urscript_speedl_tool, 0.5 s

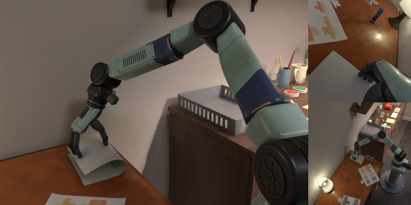R -204 469 878, 18 98 9, -86 20 -46, 74, tips 15 2 124, 21 91 125, 4 91 125, -13 91 122, -28 93 108. Camera 1278, 0 34 94, 100 1 0

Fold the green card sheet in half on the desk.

speedl(in_tool([0.000, 0.011, 0.067, -0.29, 0.01, 0.00]), a=5)
rq_move(61)
set_thumb([0.002, 0.000, 0.000])
set_index([0.000, 0.000, 0.000])
set_middle([0.000, 0.000, 0.000])
set_ring([0.000, 0.000, 0.000])
set_little([0.000, 0.000, 0.000])
